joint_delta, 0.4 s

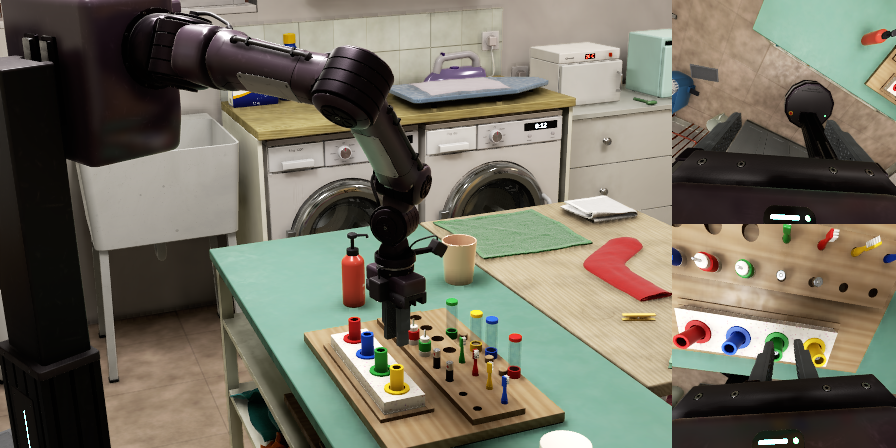R joints 70 80 -113 103 -49 -12 120, 327 -415 120, 0 0 -100, -18 -98 0, 25. L joints -2 135 22 124 -73 46 141, 368 299 535, 0 0 -100, 0 -100 0, 110. Torso joints 921. Base. Camera -718 -1385 809, 65 69 -32, 72 -69 -3

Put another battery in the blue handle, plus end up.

R491425520307500601425500 L502499499501499500499500 B500500500
